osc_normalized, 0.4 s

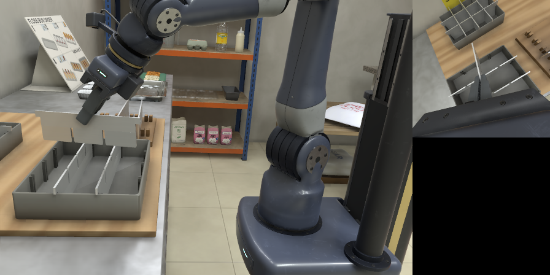R 495 113 145, 54 -17 -82, -29 -96 1, 2. Base. Camera 358 726 329, -11 -94 -33, -99 10 7

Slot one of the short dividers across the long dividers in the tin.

[-0.039, 0.282, -0.013, 0.003, -0.001, 0.358, 0.99, 0.000, 0.000, 0.000]
